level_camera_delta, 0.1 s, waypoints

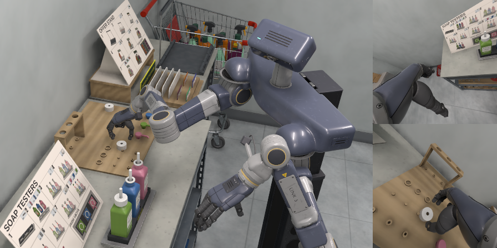R -194 1217 1630, 0 100 0, -100 0 9, 55, tips 15 12 124, 24 82 126, 6 82 126, -10 40 66, -22 39 59. L 143 905 889, 0 100 0, 96 0 29, 96, tips 15 12 123, 21 -106 124, 4 -106 125, -13 -107 122, -28 -104 102. Base. Camera 1286, 4 57 82, 100 -6 0

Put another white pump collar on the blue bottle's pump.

R500533501500500500488t500505500i500495500m500494499r500501500l500500500 L500500500500500500500 B500500500
